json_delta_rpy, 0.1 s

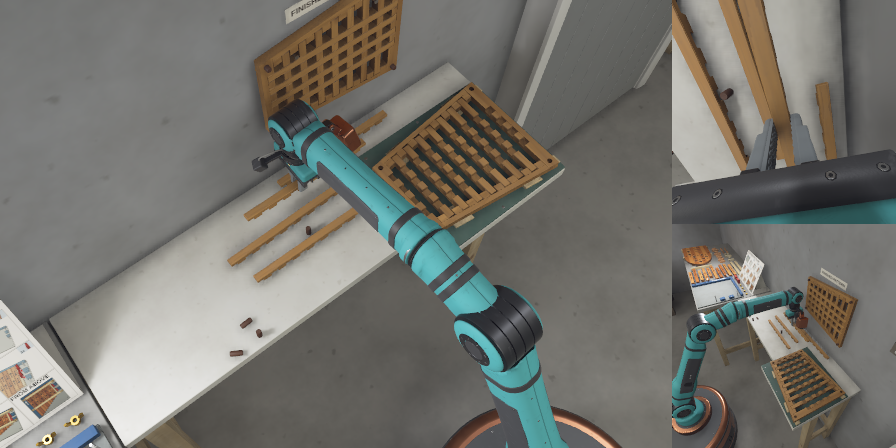R 903 -56 91, 2 0 -100, 99 -13 2, 17. Camera 268 433 1419, 33 -32 -89, -70 -71 -1

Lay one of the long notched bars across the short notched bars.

{"arm": {"position": {"x": -9.1, "y": -22.6, "z": 0.2}, "rotation": {"roll": 0.1, "pitch": -0.2, "yaw": 0.1}, "grip": 0.00}}
